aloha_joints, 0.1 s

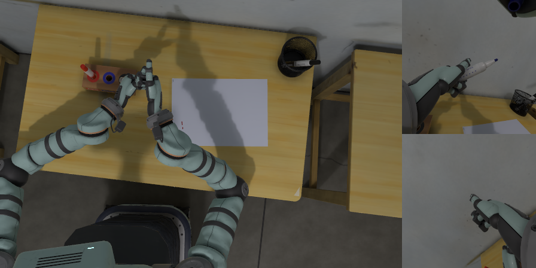R joints 54 27 -12 124 34 -66 145, 590 -61 362, 43 88 19, 90 -42 -11, 0, tips 46 84 65, 19 40 48, 4 38 45. L joints 64 24 -43 99 23 -50 119, 607 -106 184, 22 -89 -39, -97 -14 -22, 0, tips 54 -81 67, 19 -35 50, 4 -37 46. Torso joints 148. Base. Camera 362 -245 1398, 9 1 -100, 3 -100 0
[1.116, 0.416, -0.759, 1.735, 0.403, -0.867, 2.080, 0.00, 0.054, -0.081, 0.067, 0.019, -0.035, 0.050, 0.004, -0.037, 0.046, 0.939, 0.477, -0.213, 2.167, 0.586, -1.151, 2.536, 0.00, 0.046, 0.084, 0.065, 0.019, 0.040, 0.048, 0.004, 0.038, 0.045, 0.148, 0.000, 0.000, 0.000]

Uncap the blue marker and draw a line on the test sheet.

[1.344, 0.491, -0.933, 1.669, 0.617, -0.987, 1.876, 0.00, 0.054, -0.081, 0.067, 0.020, -0.039, 0.047, 0.004, -0.040, 0.044, 0.942, 0.478, -0.212, 2.168, 0.588, -1.154, 2.537, 0.00, 0.046, 0.084, 0.065, 0.019, 0.043, 0.046, 0.004, 0.043, 0.043, 0.147, 0.000, 0.000, 0.000]
